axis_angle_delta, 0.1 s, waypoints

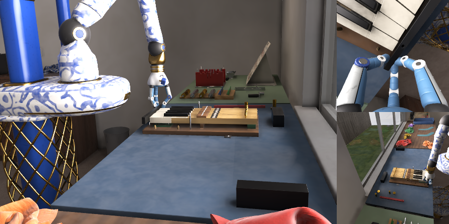R 288 253 822, 0 -6 -100, -100 0 0, 7, tips 0 -15 145, 4 8 142, -6 8 142. Base. Camera 680 -1158 1137, -24 94 -23, 97 23 -5

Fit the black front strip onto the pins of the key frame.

position: 0.0 0.0 -0.6; gripper: 1.3; thumb: 0.0 2.4 -1.4; index: -2.1 -1.7 -1.9; middle: 2.1 -1.6 -1.8
base: -0.1 0.0 0.0
